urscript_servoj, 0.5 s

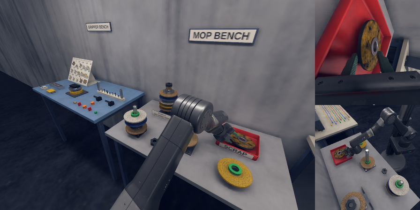R joints 80 59 52 122 -35 -13, 121 -788 50, -37 -73 -58, -27 -52 81, 46. Torso joints 346. Camera -97 -57 633, 71 -50 -50, -58 -81 0
servoj([1.3982, 1.0288, 0.9156, 2.1229, -0.6102, -0.2312])
rq_move(149)
set_torso([0.346])

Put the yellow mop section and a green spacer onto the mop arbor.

servoj([1.3854, 0.9925, 0.9567, 2.1348, -0.6206, -0.2307])
